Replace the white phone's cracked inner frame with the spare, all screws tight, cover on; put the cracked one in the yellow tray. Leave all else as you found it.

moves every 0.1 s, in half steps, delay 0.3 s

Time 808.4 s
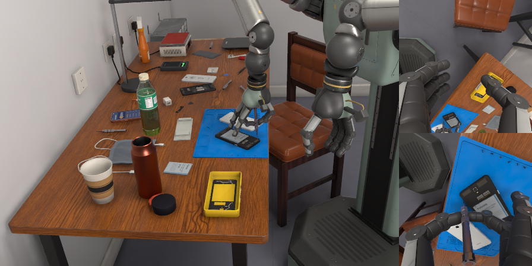C530 R534672565497600509404500471005t500487629i523581644m500510631r477581644e520552614 L563636464484598493411483459053t500536645i523466646m500466646r477466646e641552442

R503508502
R503516502
R502512504
R502504504500508500500
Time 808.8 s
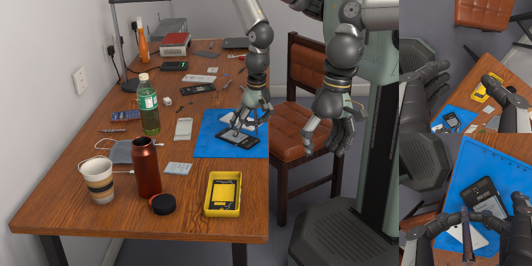C530 R534673565497600508404500471005t500487629i523581644m500510631r477581644e520553613 L563636464484598493411483459053t500536645i523466646m500466646r477466646e641552442

R501504505500548500500
R501502505500594500500e489520514
R501504505500616500500
R503504507500620500500
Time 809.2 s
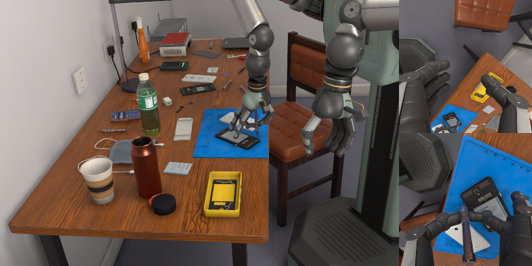C530 R534674565498600509401500485005t500487629i523581644m500510631r477581644e519555614 L563636464484598493411483458053t500536645i523466646m500466646r477466646e641552442

R505504508500620500500
R505504508500620500500e487526534
R506504506500618500500e490524533
R505504503500620500500e489526538
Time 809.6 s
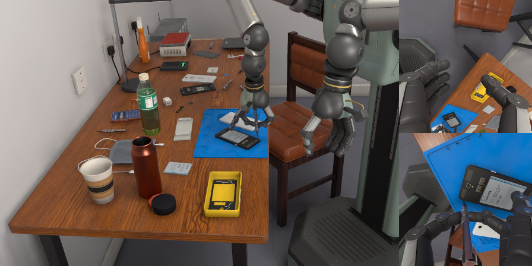C530 R535674565505600506425500567005t500487629i523581644m500510631r477581644e516560621 L563636464484598493411483459053t500536645i523466646m500466646r477466646e641552442

R505504503500620500500
R505504503500620500500
R506504501500620500500e494524526
R506504501500620500500
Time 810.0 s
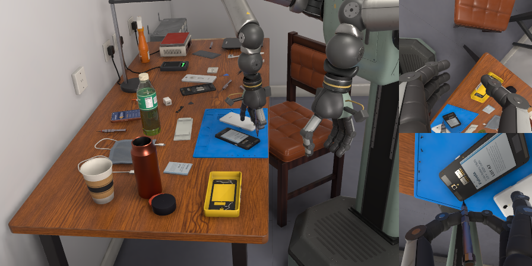C530 R535674566508600500494500600005t500487629i523581644m500510631r477581644e514565629 L563636464484598493411483459053t500536645i523466646m500466646r477466646e641552442

R505504499500620500500
R505504499501620498500e496516502
R503504499501622498500
R503504499500620500500
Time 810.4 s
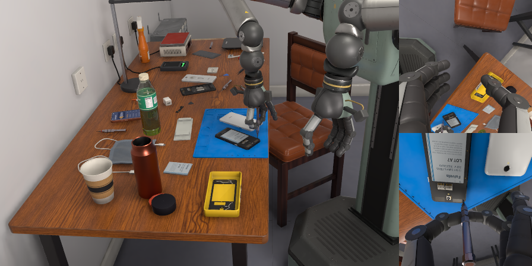C530 R536674565505600493573501568005t500487629i523581644m500510631r477581644e513570633 L563636465484598493411483459053t500536645i523466646m500466646r477466646e641552442

R503504499500620500500e497510486
R501504498500620500500
R501504498500620500500
R500504500500622500500e497508470
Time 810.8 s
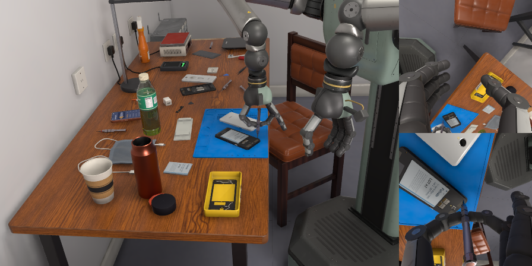C530 R536674564498600491599501486005t500487629i523581644m500510631r477581644e513571632 L563636465484598493411483459053t500536645i523466646m500466646r477466646e641552442

R497504501500620500500
R497504501500618500500e503494464
R499504502500622500500e505480468
R498504503500622500500
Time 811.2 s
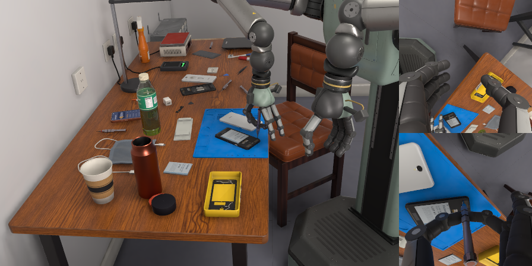C530 R535674564491600496541500409005t500487629i523581644m500510631r477581644e512572626 L563635464484598493411483459053t500536645i523466646m500466646r477466646e641552442

R498504503500620500500e501496482
R497504505500614500500e504488481
R500504504500572500500
hold
